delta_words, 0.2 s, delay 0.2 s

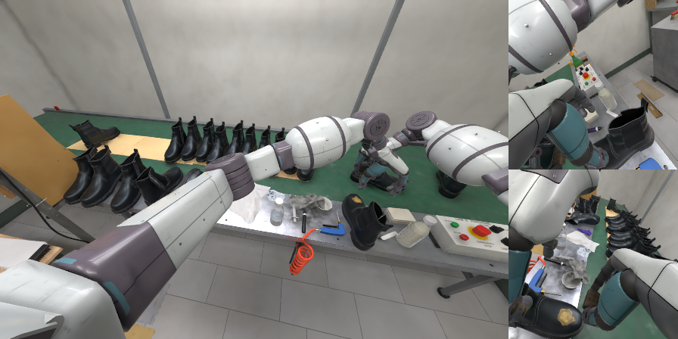R 477 504 534, -8 97 -23, -93 0 37, 23, tips 22 27 153, 23 83 154, 9 56 79. L 450 465 417, -2 100 -6, -98 -1 21, 80, tips 21 -8 153, 30 -108 155, 6 -109 155. Base. Head 8 42. Camera 694, 0 67 74, 100 0 0

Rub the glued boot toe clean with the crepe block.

R left 1 down 3 near 2 close 15t502521496i503481495 L down 8 tipaway 0 open 1t500500500i500499500m500500500 B500500500 E500500
